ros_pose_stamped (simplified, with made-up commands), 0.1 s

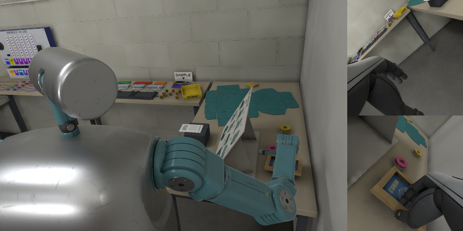R 510 -552 50, -1 0 -100, 95 -30 -1, 9, tips 15 35 123, 20 59 124, 5 60 124. L 379 291 123, 0 0 -100, -100 9 0, 73, tips 15 -3 125, 21 -91 126, 4 -91 125. Base. Camera -393 -336 811, 86 20 -47, 16 -98 -12
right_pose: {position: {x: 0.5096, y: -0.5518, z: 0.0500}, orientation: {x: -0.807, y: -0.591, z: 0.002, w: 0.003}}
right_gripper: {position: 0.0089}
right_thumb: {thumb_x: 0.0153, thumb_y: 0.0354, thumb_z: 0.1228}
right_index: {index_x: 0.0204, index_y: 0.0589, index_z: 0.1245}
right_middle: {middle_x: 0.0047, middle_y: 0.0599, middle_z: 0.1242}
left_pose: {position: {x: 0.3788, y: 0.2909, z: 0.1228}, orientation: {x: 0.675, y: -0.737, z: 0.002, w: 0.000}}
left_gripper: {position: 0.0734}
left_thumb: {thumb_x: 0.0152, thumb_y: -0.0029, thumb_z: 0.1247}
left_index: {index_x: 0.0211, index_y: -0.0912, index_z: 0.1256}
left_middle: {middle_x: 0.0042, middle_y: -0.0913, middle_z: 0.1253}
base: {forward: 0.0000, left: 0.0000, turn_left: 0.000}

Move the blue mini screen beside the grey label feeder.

right_pose: {position: {x: 0.4902, y: -0.5425, z: 0.0510}, orientation: {x: -0.804, y: -0.595, z: 0.002, w: 0.003}}
right_gripper: {position: 0.0000}
right_thumb: {thumb_x: 0.0174, thumb_y: 0.0547, thumb_z: 0.1154}
right_index: {index_x: 0.0199, index_y: 0.0443, index_z: 0.1188}
right_middle: {middle_x: 0.0049, middle_y: 0.0540, middle_z: 0.1214}
left_pose: {position: {x: 0.3785, y: 0.2909, z: 0.1228}, orientation: {x: 0.675, y: -0.737, z: 0.002, w: 0.000}}
left_gripper: {position: 0.0738}
left_thumb: {thumb_x: 0.0154, thumb_y: -0.0028, thumb_z: 0.1245}
left_index: {index_x: 0.0211, index_y: -0.0914, index_z: 0.1256}
left_middle: {middle_x: 0.0042, middle_y: -0.0909, middle_z: 0.1253}
base: {forward: 0.0000, left: -0.0002, turn_left: 0.000}
